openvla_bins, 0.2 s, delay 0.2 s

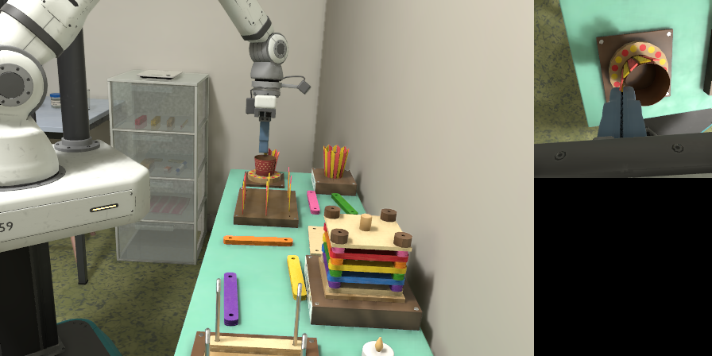R -8 -71 1119, -5 98 18, -1 18 -98, 0. Camera 1040, 5 -95 -31

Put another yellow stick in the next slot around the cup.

128 128 128 128 128 128 36
